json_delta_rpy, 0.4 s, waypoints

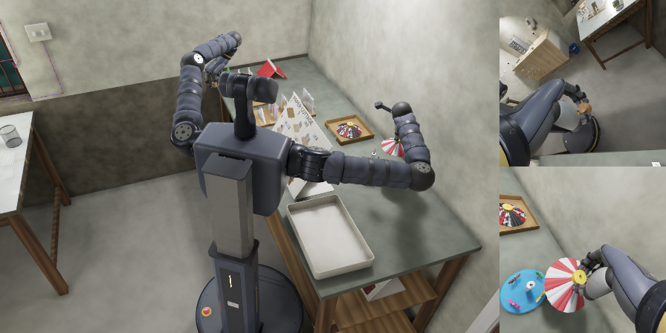R 533 -504 237, 0 0 -100, 90 -43 0, 25, tips 15 23 125, 21 64 125, 4 61 126, -13 56 122, -27 58 109. L 593 351 321, -1 0 -100, 76 -65 -1, 17, tips 15 -31 124, 24 -64 125, 6 -63 125, -10 -43 56, -22 -41 51. Base. Camera -877 -356 1273, 69 26 -68, 32 -95 -3

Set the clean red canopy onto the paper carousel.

{"right": {"position": {"x": 19.1, "y": 21.1, "z": -3.3}, "rotation": {"roll": 0.0, "pitch": 0.2, "yaw": 3.1}, "grip": 0.10, "thumb": {"thumb_x": 0.1, "thumb_y": 11.7, "thumb_z": -2.2}, "index": {"index_x": -0.3, "index_y": -4.8, "index_z": -1.2}, "middle": {"middle_x": 0.3, "middle_y": -7.3, "middle_z": -3.0}, "ring": {"ring_x": 0.0, "ring_y": -0.1, "ring_z": 0.0}, "little": {"little_x": 0.1, "little_y": 0.0, "little_z": 0.0}}, "left": {"position": {"x": -0.3, "y": -0.2, "z": 0.2}, "grip": 0.02, "thumb": {"thumb_x": 0.7, "thumb_y": -15.9, "thumb_z": -5.0}, "index": {"index_x": -1.9, "index_y": 8.7, "index_z": -2.5}, "middle": {"middle_x": 1.0, "middle_y": 7.0, "middle_z": -2.0}, "ring": {"ring_x": -0.2, "ring_y": 0.2, "ring_z": 0.0}, "little": {"little_x": 0.4, "little_y": 0.0, "little_z": 0.1}}}
